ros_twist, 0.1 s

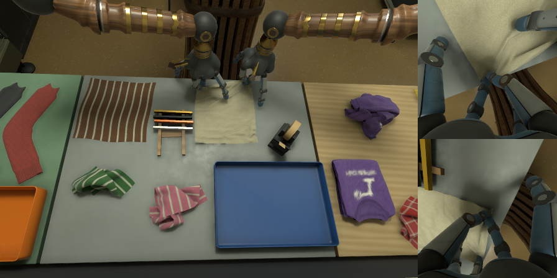R 335 -101 28, 1 1 -100, -88 47 0, 0, tips 0 -11 182, 115 0 177, -1 6 181, -115 0 177. L 307 98 27, 1 -8 -100, 40 -91 8, 0, tips 0 11 182, 116 0 177, -2 -4 181, -115 0 177. Base. Camera 890 -125 800, -37 7 -93, 1 100 7

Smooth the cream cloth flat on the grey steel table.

right_twist: {linear: {x: -0.004, y: 0.001, z: 0.001}, angular: {x: 0.00, y: 0.00, z: 0.00}}
right_gripper: {position: 0.000}
right_thumb: {thumb_x: 0.000, thumb_y: 0.000, thumb_z: 0.000}
right_index: {index_x: 0.000, index_y: 0.000, index_z: 0.000}
right_middle: {middle_x: 0.000, middle_y: 0.000, middle_z: 0.000}
right_ring: {ring_x: 0.000, ring_y: 0.000, ring_z: 0.000}
left_twist: {linear: {x: -0.004, y: 0.001, z: 0.000}, angular: {x: 0.00, y: 0.00, z: 0.00}}
left_gripper: {position: 0.000}
left_thumb: {thumb_x: 0.000, thumb_y: 0.000, thumb_z: 0.000}
left_index: {index_x: 0.000, index_y: 0.000, index_z: 0.000}
left_middle: {middle_x: 0.000, middle_y: 0.000, middle_z: 0.000}
left_ring: {ring_x: 0.000, ring_y: 0.000, ring_z: 0.000}
cmd_vel: {linear: {x: 0.000, y: 0.000}, angular: {z: 0.00}}
